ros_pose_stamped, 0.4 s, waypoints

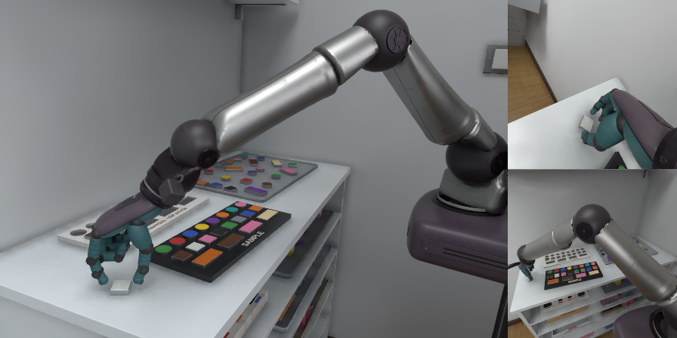R 489 560 27, 0 0 -100, 79 62 0, 22, tips 15 21 124, 15 73 125, 6 43 74, -10 41 66, -21 39 59. Base. Camera 36 931 362, 50 -83 -27, -85 -53 5
pose: {position: {x: 0.4895, y: 0.5595, z: 0.0266}, orientation: {x: 0.437, y: 0.899, z: 0.000, w: 0.003}}
gripper: {position: 0.0218}
thumb: {thumb_x: 0.0152, thumb_y: 0.0211, thumb_z: 0.1242}
index: {index_x: 0.0151, index_y: 0.0728, index_z: 0.1253}
middle: {middle_x: 0.0064, middle_y: 0.0432, middle_z: 0.0737}
ring: {ring_x: -0.0096, ring_y: 0.0406, ring_z: 0.0660}
little: {little_x: -0.0210, little_y: 0.0390, little_z: 0.0593}
base: {forward: 0.0000, left: 0.0000, turn_left: 0.000}

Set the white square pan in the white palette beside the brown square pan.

pose: {position: {x: 0.4889, y: 0.5591, z: 0.0159}, orientation: {x: 0.442, y: 0.897, z: -0.002, w: 0.001}}
gripper: {position: 0.0145}
thumb: {thumb_x: 0.0152, thumb_y: 0.0261, thumb_z: 0.1242}
index: {index_x: 0.0151, index_y: 0.0667, index_z: 0.1253}
middle: {middle_x: 0.0063, middle_y: 0.0432, middle_z: 0.0738}
ring: {ring_x: -0.0097, ring_y: 0.0406, ring_z: 0.0662}
little: {little_x: -0.0209, little_y: 0.0391, little_z: 0.0596}
base: {forward: 0.0000, left: -0.0001, turn_left: 0.000}
